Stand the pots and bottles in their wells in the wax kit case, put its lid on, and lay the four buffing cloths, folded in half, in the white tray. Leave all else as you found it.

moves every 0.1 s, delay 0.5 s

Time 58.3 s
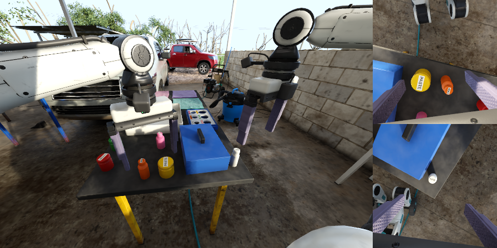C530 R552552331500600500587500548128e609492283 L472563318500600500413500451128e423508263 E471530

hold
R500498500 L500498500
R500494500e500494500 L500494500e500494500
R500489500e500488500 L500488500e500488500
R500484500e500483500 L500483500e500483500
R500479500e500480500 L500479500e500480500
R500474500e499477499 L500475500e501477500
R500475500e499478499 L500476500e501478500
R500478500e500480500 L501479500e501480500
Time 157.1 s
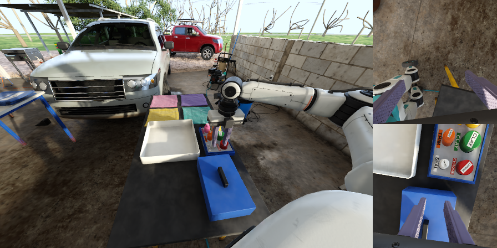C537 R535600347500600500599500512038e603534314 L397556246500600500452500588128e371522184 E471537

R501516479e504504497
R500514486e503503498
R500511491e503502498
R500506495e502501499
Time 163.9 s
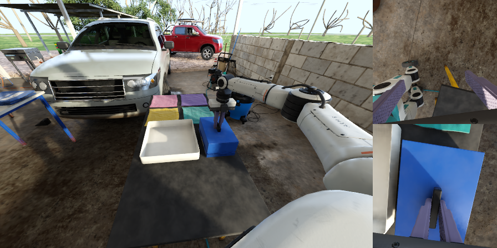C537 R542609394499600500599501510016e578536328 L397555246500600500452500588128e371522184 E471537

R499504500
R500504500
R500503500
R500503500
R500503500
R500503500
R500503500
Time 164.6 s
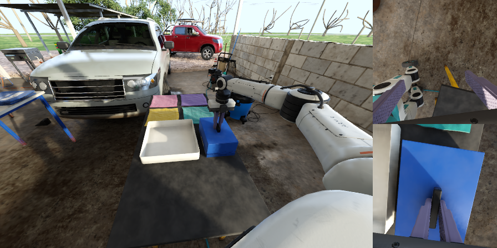C537 R542611394500600500599500510016e578537328 L397555246500600500452500588128e371522184 E471537

R500504500
hold
R500499500
hold
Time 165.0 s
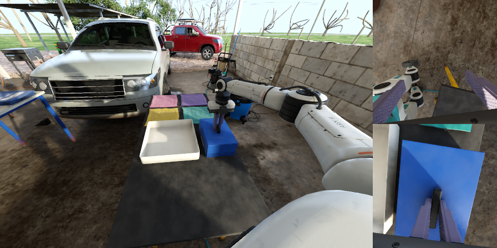C537 R542613394500600500599500510016e577538328 L397555246500600500452500588128e371522184 E471537

hold
hold
hold
hold
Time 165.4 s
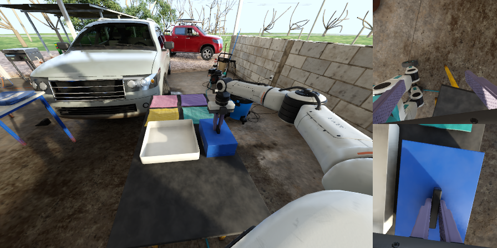C537 R542613394500600500599500510016e577538328 L397555246500600500452500588128e371522185 E471537

R500500499
R500501499
R500502499
R500504500
R500505500
R500507500
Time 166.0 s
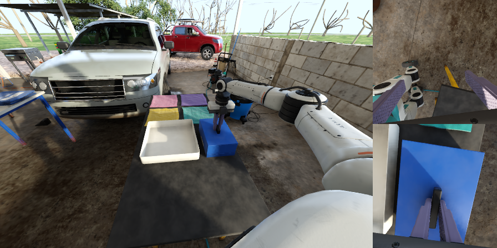C537 R542613394500600500599500510016e577538328 L397555246500600500452500588128e371522184 E471537

R500508500
R500510499
R500511499
R500513500
R500514500
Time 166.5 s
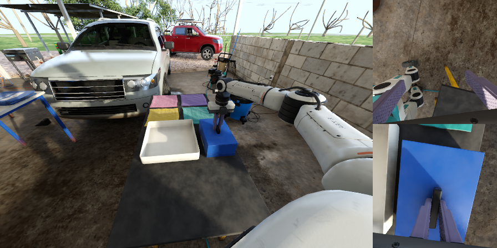C537 R542613394500600500599500510016e577538329 L397555246500600500452500588128e371522185 E471537

R500516500
R500517499
R500519499
R500520499
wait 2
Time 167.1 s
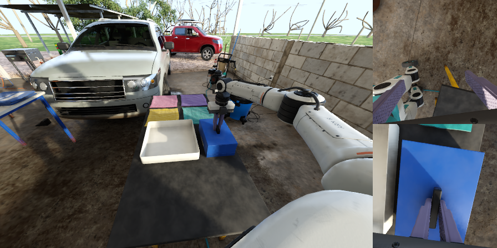C537 R542613395500600500599500510016e577539329 L397555246500600500452500588128e371522185 E471537

R500522500
R500523500
R500525500
R500526499
R500527499
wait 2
R500522500
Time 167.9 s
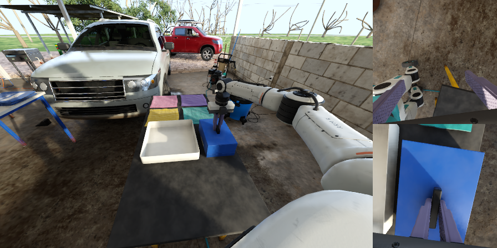C537 R542613395500600500599500510016e576539330 L397556246500600501452500588128e371523186 E471537

R500518499
R500513499
R500508499
R500504500
R500501500
R500499500
R500497500
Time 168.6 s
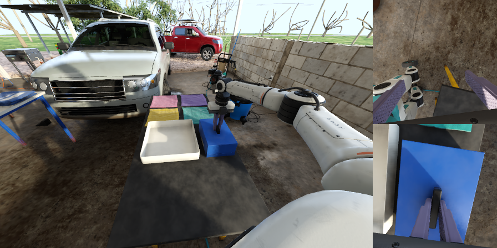C537 R542613395500600500599500510016e577539329 L397555246500600500452500588128e371522185 E471537

hold
R499496500
hold
hold
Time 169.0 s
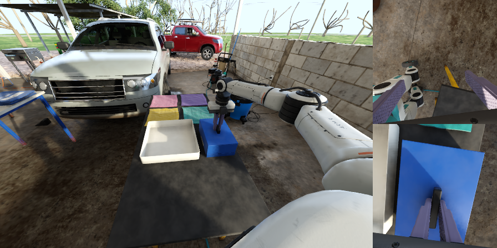C537 R542613394500600500599500510016e578538328 L397555246500600500452500588128e371522184 E471537

hold
hold
hold
R500500499
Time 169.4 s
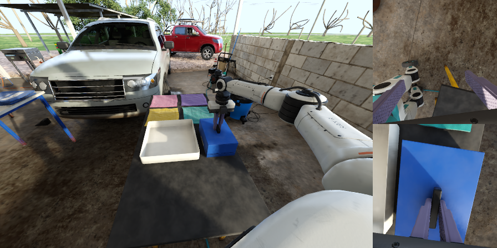C537 R542612394500600500599500510016e577538328 L397555246500600500452500588128e371522184 E471537

R500501499
R501502499
R501503500
R500504500
R500505499
R500508499
R500511499
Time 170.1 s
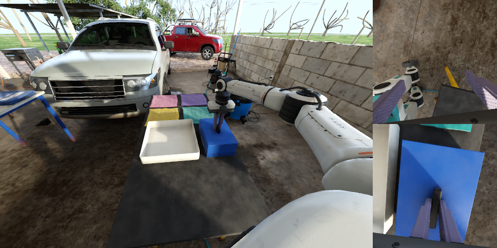C537 R542613394500600500599500510016e578538328 L397555246500600500452500588128e371522184 E471537

R500513499
hold
R500511499
R500507499
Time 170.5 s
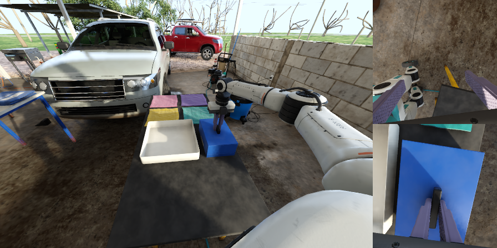C537 R542613394500600500599500510016e578539328 L397555246500600500452500588128e371522185 E471537

R500504499
R500501499
hold
R500500499
hold
